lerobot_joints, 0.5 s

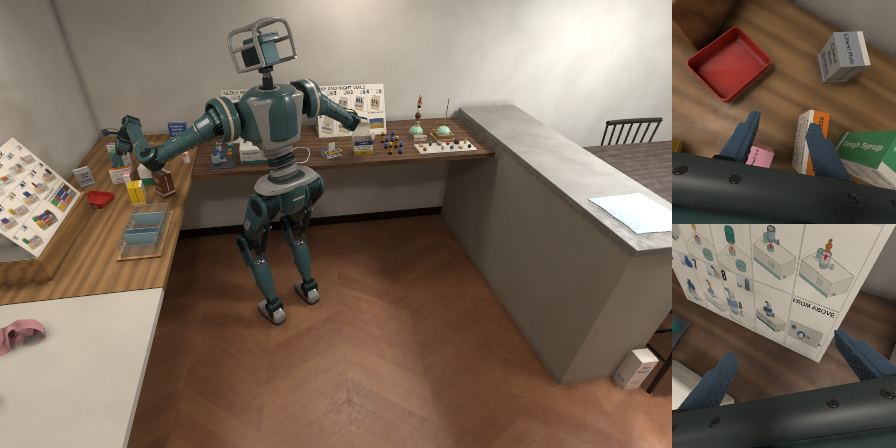R joints -9 56 20 135 -126 82 21, 412 -351 988, 64 8 -76, 13 -99 1, 110. L joints 34 59 -22 86 -151 96 77, 487 577 930, 16 53 -83, 96 -27 1, 54. Torso joints 400. Base. Camera -1446 866 1776, 62 -53 -58, -64 -77 1
{"right_j1.pos": -9.1, "right_j2.pos": 55.8, "right_j3.pos": 20.1, "right_j4.pos": 135.5, "right_j5.pos": -125.5, "right_j6.pos": 81.8, "right_j7.pos": 20.6, "right_grip.pos": 100, "left_j1.pos": 34.0, "left_j2.pos": 58.7, "left_j3.pos": -22.4, "left_j4.pos": 86.0, "left_j5.pos": -150.9, "left_j6.pos": 95.5, "left_j7.pos": 76.9, "left_grip.pos": 49, "t1.pos": 400.1, "forward.pos": 0.0, "left.pos": 0.0, "turn_left.pos": 0.0}

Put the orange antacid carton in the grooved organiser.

{"right_j1.pos": -9.0, "right_j2.pos": 55.9, "right_j3.pos": 20.2, "right_j4.pos": 135.5, "right_j5.pos": -125.2, "right_j6.pos": 81.9, "right_j7.pos": 20.7, "right_grip.pos": 100, "left_j1.pos": 51.1, "left_j2.pos": 53.3, "left_j3.pos": -41.4, "left_j4.pos": 77.8, "left_j5.pos": -149.2, "left_j6.pos": 96.1, "left_j7.pos": 83.5, "left_grip.pos": 49, "t1.pos": 398.6, "forward.pos": 0.1, "left.pos": 0.1, "turn_left.pos": 0.0}
